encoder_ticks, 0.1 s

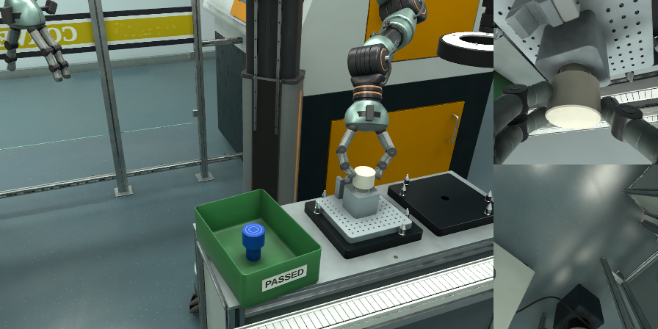R joints 53 0 55 0 -108 -90, 657 -237 312, 0 0 -100, 0 100 0, 126, tips 0 -75 146, 12 74 147, -12 74 147. L joints -14 35 100 17 -55 -58, 472 449 129, 51 18 -84, -34 94 -1, 36, tips 0 26 145, 12 -26 146, -12 -27 146. Torso joints 945. Camera 1336 587 602, -79 -38 -48, -43 90 0
2654,2048,2676,2047,814,1024,126,0,-75,146,12,74,147,-12,74,147,1892,2443,3186,2244,1421,1385,36,0,26,145,12,-26,146,-12,-27,146,945

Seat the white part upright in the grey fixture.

2654,2048,2676,2047,814,1024,126,0,-75,146,12,74,147,-12,74,147,1893,2434,3174,2238,1430,1380,21,0,1,136,12,-7,140,-12,-5,139,945
